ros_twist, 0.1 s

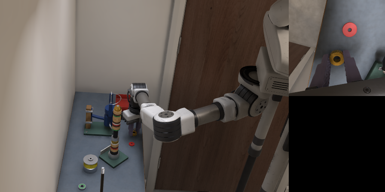R 669 -109 32, 0 0 -100, 76 65 0, 24. Camera 544 1287 1189, 6 -82 -56, -98 -14 10

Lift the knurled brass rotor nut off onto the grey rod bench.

twist: {linear: {x: 0.000, y: 0.000, z: -0.049}, angular: {x: 0.00, y: 0.00, z: 0.00}}
gripper: {position: 0.000}
